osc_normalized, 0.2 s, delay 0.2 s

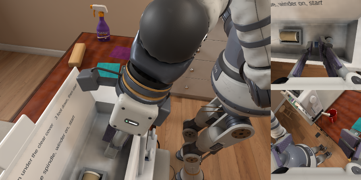R 255 -86 425, 20 71 -67, 70 -59 -41, 120. L 366 457 283, 31 11 -94, 4 -99 -11, 19. Camera 302 613 589, 12 -70 -71, -98 -18 2

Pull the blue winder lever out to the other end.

[0.000, 0.000, 0.000, 0.000, 0.000, 0.000, -1.00, -0.003, 0.000, -0.003, 0.005, -0.002, -0.001, 0.87]
